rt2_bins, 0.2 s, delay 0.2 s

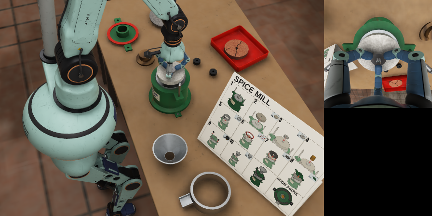R 297 -3 158, -2 -1 -100, 51 86 -2, 28, tips 0 -21 132, 19 11 132, -18 12 131. Base. Camera -63 -894 1275, 20 54 -82, 94 -34 0

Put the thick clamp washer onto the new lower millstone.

0 128 128 131 128 128 128 232 128 128 128 128 128 128 128 128 128 128 128 128
